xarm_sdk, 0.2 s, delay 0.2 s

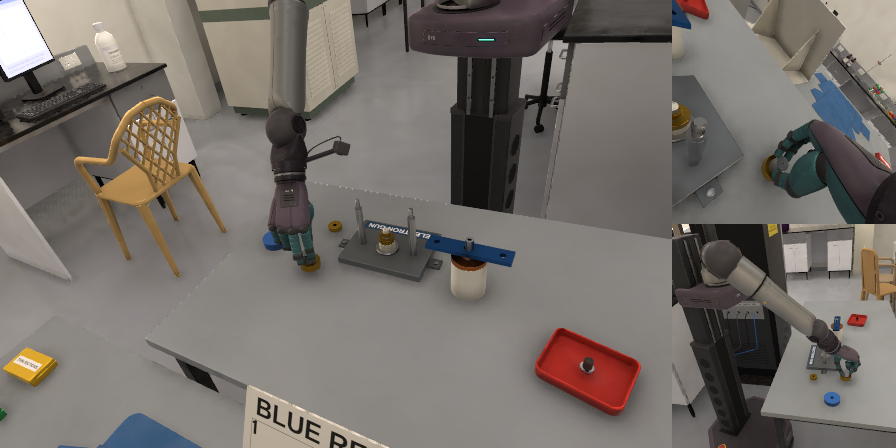R 601 -71 43, 0 0 -100, 83 55 0, 17, tips 15 30 124, 24 62 126, 6 64 125, -10 40 61, -21 39 56. Base. Camera 1027 426 578, -58 -56 -60, -60 79 -15
arm.set_servo_cartesian([600.6, -71.0, 43.3, 180.0, 0.0, 123.7])
arm.set_gripper_position(153)
arm.move_thumb(14.8, 30.5, 124.4)
arm.move_index(24.5, 61.7, 125.9)
arm.move_middle(6.3, 63.8, 125.1)
arm.move_ring(-9.6, 40.4, 61.4)
arm.move_little(-20.6, 39.4, 55.6)
base.move(0.0, 0.0, 0.0)

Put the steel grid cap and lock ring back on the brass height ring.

arm.set_servo_cartesian([585.0, -54.1, 132.7, 179.9, 0.0, 122.9])
arm.set_gripper_position(23)
arm.move_thumb(16.8, 45.3, 120.4)
arm.move_index(22.6, 52.9, 123.1)
arm.move_middle(6.2, 57.8, 123.1)
arm.move_ring(-9.6, 40.4, 58.5)
arm.move_little(-20.6, 39.5, 53.0)
base.move(-0.1, 0.2, 0.0)
